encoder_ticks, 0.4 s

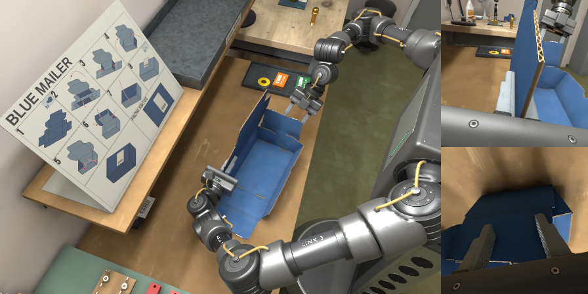R joints 68 43 -81 127 -66 -26 75, 442 -139 127, 24 42 -87, -97 8 -23, 55. L joints 58 42 -98 77 13 54 57, 547 136 147, 3 -100 1, -99 -3 -11, 3. Torso joints 766. Base. Camera 269 705 1073, 29 -52 -80, -87 -50 0
2818,2533,1132,3497,1301,1755,2897,55,2711,2529,931,2921,2193,2662,2698,3,766,0,0,2048

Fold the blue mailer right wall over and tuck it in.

2904,2372,987,3566,1191,1593,3173,98,2713,2531,924,2928,2194,2655,2685,0,765,0,0,2048
